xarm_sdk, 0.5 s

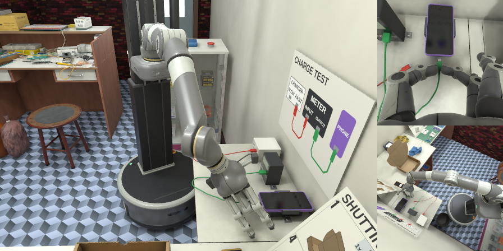R 866 8 51, 27 54 -80, 90 -43 2, 5, tips 0 -16 158, 30 94 176, 0 12 161, -30 94 177. Base. Camera 1256 -398 644, -77 37 -52, 44 90 0
arm.set_servo_cartesian([865.9, 7.7, 50.8, 178.6, -37.2, 65.4])
arm.set_gripper_position(26)
arm.move_thumb(0.0, -16.5, 157.9)
arm.move_index(30.3, 93.8, 176.4)
arm.move_middle(0.0, 11.5, 160.7)
arm.move_ring(-30.3, 94.0, 177.0)
base.move(0.0, 0.0, 0.0)

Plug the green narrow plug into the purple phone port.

arm.set_servo_cartesian([870.5, 17.5, 51.4, 178.4, -37.2, 65.4])
arm.set_gripper_position(0)
arm.move_thumb(0.0, -8.5, 153.1)
arm.move_index(30.3, 94.8, 176.4)
arm.move_middle(0.0, 0.4, 153.7)
arm.move_ring(-30.3, 94.9, 176.0)
